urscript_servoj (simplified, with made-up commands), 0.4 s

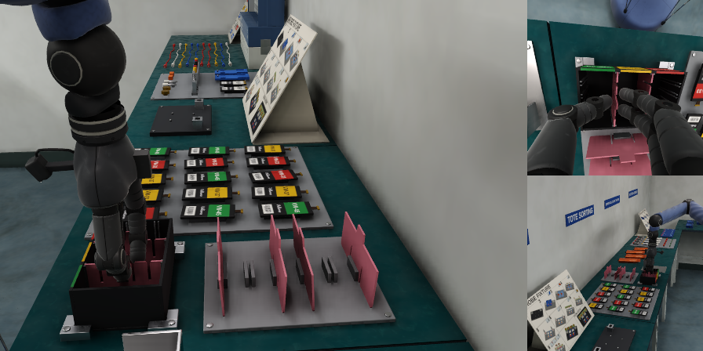R joints 126 75 -128 134 -75 6 68, 518 -411 60, 4 12 -99, 19 97 12, 10, tips 0 -16 176, 15 16 177, -15 16 178. Torso joints 591. Camera 535 -1006 416, 25 89 -39, 96 -27 0
servoj([2.2047, 1.3079, -2.2347, 2.3392, -1.3113, 0.1062, 1.1923])
rq_move(239)
set_thumb([0.000, -0.016, 0.176])
set_index([0.015, 0.016, 0.177])
set_middle([-0.015, 0.016, 0.178])
set_torso([0.591])

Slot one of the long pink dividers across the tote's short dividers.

servoj([2.2135, 1.3090, -2.2264, 2.3415, -1.3228, 0.1180, 1.1953])
rq_move(233)
set_thumb([0.000, -0.019, 0.177])
set_index([0.015, 0.017, 0.178])
